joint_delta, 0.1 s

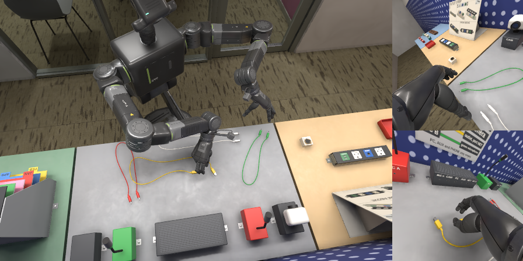R joints 101 10 -110 91 -116 103 -28, 535 -72 884, 25 -2 -97, 38 -92 12, 23, tips 17 47 122, 21 85 126, 4 86 126, -9 33 67, -19 34 61. L joints 100 54 -88 117 -124 90 -74, 520 238 984, 17 -20 -97, -77 -64 0, 96, tips 15 12 123, 21 -106 124, 4 -106 125, -13 -107 122, -28 -104 102. Torso joints 245. Base. Camera 734 -307 1851, -34 28 -90, 61 79 2

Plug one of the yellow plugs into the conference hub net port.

R528552476603453468462499t500500500i501500500m500500500r500500500l501500500 Li500500500m500500500l500500500 B500500500
